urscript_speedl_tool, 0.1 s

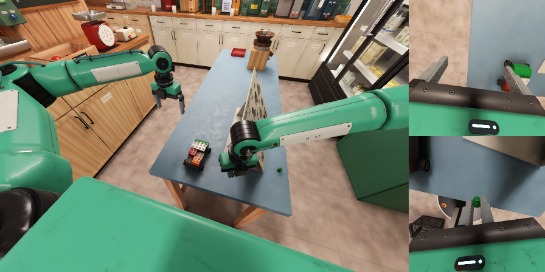R 106 480 221, 1 100 -1, 99 -1 15, 14. L -153 398 500, -1 100 0, 94 1 -35, 110. Base. Head 17 50. Camera 573, 0 77 64, 100 0 0

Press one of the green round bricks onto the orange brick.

speedl(in_tool([0.099, -0.190, -0.026, 0.00, 0.00, 0.00]), a=5) # right
rq_move(255) # right
speedl(in_tool([0.000, 0.000, 0.000, 0.00, 0.00, 0.00]), a=5) # left
rq_move(1) # left
set_base([0.000, 0.000, 0.00])
set_head([0.00, 0.00])
